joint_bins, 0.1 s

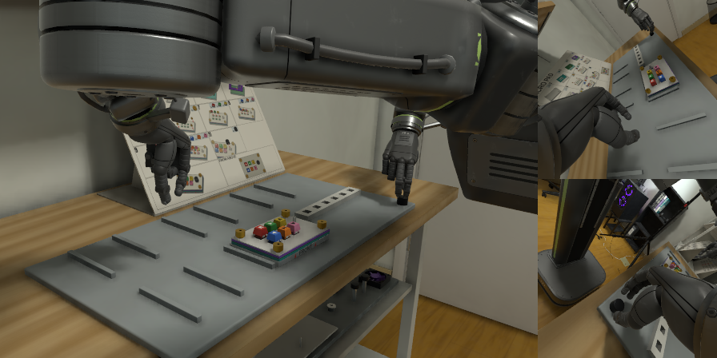R joints 103 83 -125 122 117 -59 -83, 322 -269 45, 1 -1 -100, -28 96 -1, 30, tips 13 18 104, 20 60 105, 5 61 105, -8 33 55, -18 33 50. L joints 115 72 -122 113 119 -50 -44, 447 242 139, 0 0 -100, -32 95 0, 11, tips 12 -23 104, 12 -56 105, 6 -36 62, -8 -33 56, -18 -33 50. Torso joints 671. Base. Camera -41 673 361, 58 -76 -30, -79 -61 3

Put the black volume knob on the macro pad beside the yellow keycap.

128 128 128 128 128 128 128 94 128 128 128 128 128 128 128 128 128 128 128 128 128 128 128 128 128 128 128 128 128 128 35 128 128 128 128 128 128 128 128 128 128 128 128 128 128 128 128 128 128 128
